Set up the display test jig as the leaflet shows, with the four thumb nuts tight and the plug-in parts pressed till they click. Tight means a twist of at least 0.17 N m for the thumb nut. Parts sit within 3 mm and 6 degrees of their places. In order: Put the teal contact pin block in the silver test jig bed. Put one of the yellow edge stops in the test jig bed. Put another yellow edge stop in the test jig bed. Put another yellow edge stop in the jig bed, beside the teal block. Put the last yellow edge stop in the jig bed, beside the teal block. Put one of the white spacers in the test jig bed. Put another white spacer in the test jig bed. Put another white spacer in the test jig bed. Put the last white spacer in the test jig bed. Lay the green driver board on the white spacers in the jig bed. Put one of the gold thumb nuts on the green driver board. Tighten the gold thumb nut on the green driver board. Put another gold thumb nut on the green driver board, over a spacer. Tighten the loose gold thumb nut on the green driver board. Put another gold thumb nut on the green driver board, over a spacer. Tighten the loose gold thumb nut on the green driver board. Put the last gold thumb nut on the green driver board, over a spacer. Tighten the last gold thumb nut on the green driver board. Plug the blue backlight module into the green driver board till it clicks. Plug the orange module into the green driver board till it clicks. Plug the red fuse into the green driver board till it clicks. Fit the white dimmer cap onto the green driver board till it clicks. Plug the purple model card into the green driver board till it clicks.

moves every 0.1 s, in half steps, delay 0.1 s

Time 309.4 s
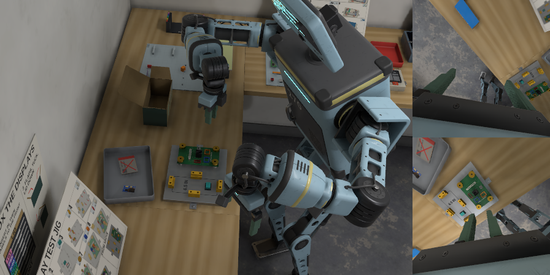C546 R511808580499600497551503586025e498767656 L534787458500600500446500584110e608754449

R448500596499522498500e525502604
R447502595500520500500
R447500595500520500500
R448502596500522500500
R446500598499522498500
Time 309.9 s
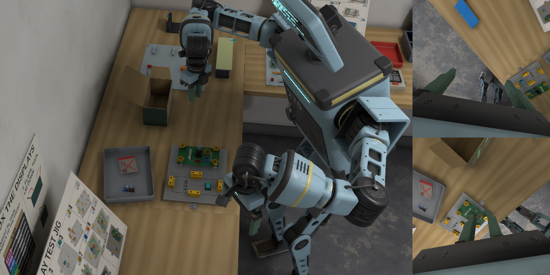C546 R498808603500600496565504576025e504768678 L534787458500600500446500584110e608754449

R446500598499522498500
R448500596500522500500
R448500596500520500500
R447500595499520498500
R447500595499522498500e542494543
